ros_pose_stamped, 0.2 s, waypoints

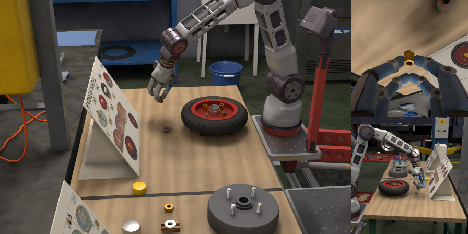R 840 74 102, 25 -26 -93, 64 77 -4, 12, tips 19 -14 146, 18 14 146, -18 5 146, -18 -6 146. Base. Camera 868 1739 866, -5 -89 -46, -100 6 -1
pose: {position: {x: 0.8401, y: 0.0741, z: 0.1019}, orientation: {x: 0.331, y: 0.926, z: -0.080, w: 0.165}}
gripper: {position: 0.0116}
thumb: {thumb_x: 0.0186, thumb_y: -0.0138, thumb_z: 0.1460}
index: {index_x: 0.0184, index_y: 0.0138, index_z: 0.1459}
middle: {middle_x: -0.0184, middle_y: 0.0046, middle_z: 0.1461}
ring: {ring_x: -0.0184, ring_y: -0.0060, ring_z: 0.1460}
base: {forward: 0.0000, left: 0.0000, turn_left: 0.000}

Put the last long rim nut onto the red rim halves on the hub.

pose: {position: {x: 0.8141, y: 0.0961, z: 0.1226}, orientation: {x: 0.187, y: 0.970, z: -0.045, w: 0.145}}
gripper: {position: 0.0000}
thumb: {thumb_x: 0.0186, thumb_y: -0.0018, thumb_z: 0.1410}
index: {index_x: 0.0184, index_y: -0.0039, index_z: 0.1382}
middle: {middle_x: -0.0184, middle_y: -0.0129, middle_z: 0.1366}
ring: {ring_x: -0.0184, ring_y: 0.0117, ring_z: 0.1374}
